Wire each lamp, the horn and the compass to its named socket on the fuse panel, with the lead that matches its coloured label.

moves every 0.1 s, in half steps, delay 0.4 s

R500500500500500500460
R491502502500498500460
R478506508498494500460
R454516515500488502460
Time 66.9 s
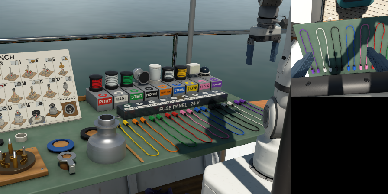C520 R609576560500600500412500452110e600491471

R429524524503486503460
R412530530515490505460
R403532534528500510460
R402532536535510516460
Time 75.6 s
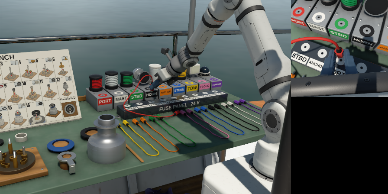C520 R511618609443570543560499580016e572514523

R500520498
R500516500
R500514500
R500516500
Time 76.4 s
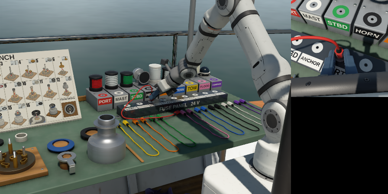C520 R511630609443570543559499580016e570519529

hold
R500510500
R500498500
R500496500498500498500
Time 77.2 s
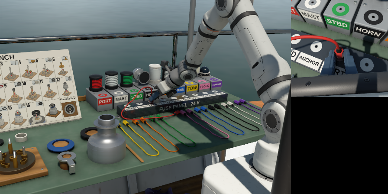C520 R511632609443570543559500580016e569520530

hold
hold
hold
hold
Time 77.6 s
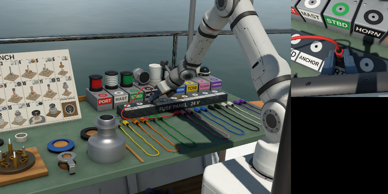C520 R511632609443570542559500581016e569520530

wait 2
R508488493500502500500
R517472485502502500500
R534450475508500493500
R546440465514496483500
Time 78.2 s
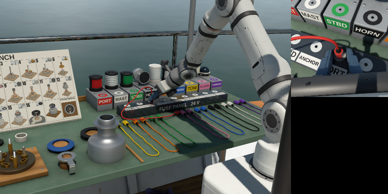C520 R511631609443570543559500580028e569520530

R542448466524488466500
R533466472529480451500
R525480481531474443500
R522486482527472440500
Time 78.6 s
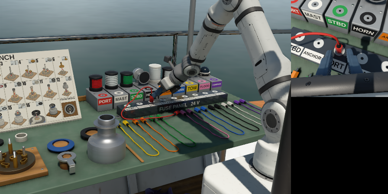C520 R516624606445570545560495580028e572515525

R525490481524470436500
R523494480521466429500
R521500480516464424500
R521506480511464422500
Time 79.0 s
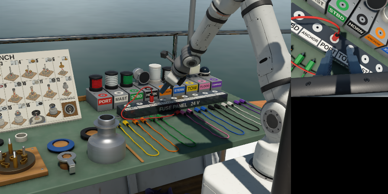C520 R523617600464576553539461583028e574507513

R518512483504464423500
R515514487498464422500
R514518491495466421500
R514522491490468422500
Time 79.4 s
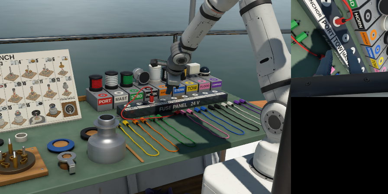C520 R528616596491581559492441580028e571505507

R514532493483472425500
R513540497480476430500
R510546500486486452500
R510542502491496477500
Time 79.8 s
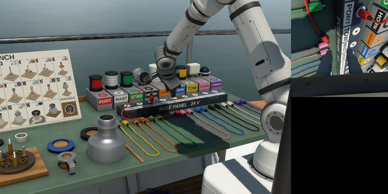C520 R531620593522578558443462573028e562509509

R508526502495500493500
hold
hold
hold
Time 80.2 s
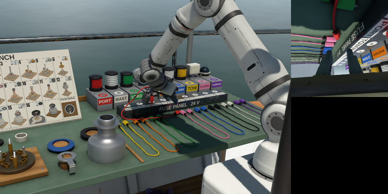C520 R533628593546571554425498566028e551518515

R509512508497498505500
R517526518492496509500
R522534523490494510500
R518534520490494508500
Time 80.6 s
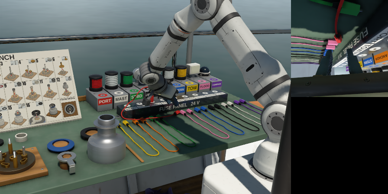C520 R534630593547571553425500566028e549521517

R514536513493496505500
R507536508
R502526502
R500514500
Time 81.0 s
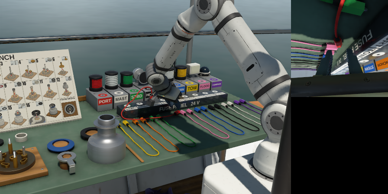C520 R537636597541576550423500564028e552522520

R500506498
hold
hold
R500498500500500500472
